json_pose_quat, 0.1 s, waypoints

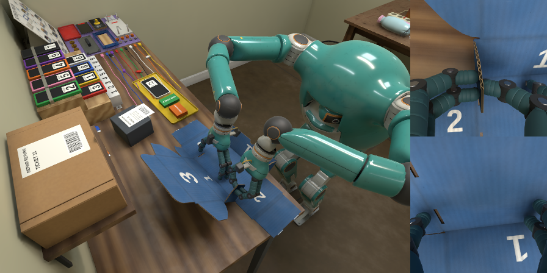R 615 -61 18, 25 1 -97, -1 100 1, 125, tips 0 -71 145, 12 75 145, -12 67 146. L 628 95 56, 48 0 -88, 1 -100 0, 0, tips 0 10 130, 12 -8 130, -12 -6 130. Base. Camera 905 373 739, -35 -57 -75, -84 54 -2
{"right": {"position": [0.615, -0.061, 0.018], "rotation": [0.128, -0.004, 0.992, 0.004], "gripper": 0.125, "thumb": [0.000, -0.071, 0.145], "index": [0.012, 0.075, 0.145], "middle": [-0.012, 0.067, 0.146]}, "left": {"position": [0.628, 0.095, 0.056], "rotation": [0.001, 0.970, 0.004, 0.245], "gripper": 0.000, "thumb": [0.000, 0.010, 0.130], "index": [0.012, -0.008, 0.130], "middle": [-0.012, -0.006, 0.130]}, "base": [0.000, 0.000, 0.000]}

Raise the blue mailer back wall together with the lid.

{"right": {"position": [0.617, -0.063, 0.008], "rotation": [0.127, -0.001, 0.992, 0.003], "gripper": 0.109, "thumb": [0.000, -0.065, 0.147], "index": [0.012, 0.062, 0.149], "middle": [-0.012, 0.068, 0.146]}, "left": {"position": [0.615, 0.093, 0.039], "rotation": [0.004, 0.958, 0.001, 0.286], "gripper": 0.001, "thumb": [0.000, 0.001, 0.124], "index": [0.012, 0.000, 0.126], "middle": [-0.012, 0.001, 0.126]}}
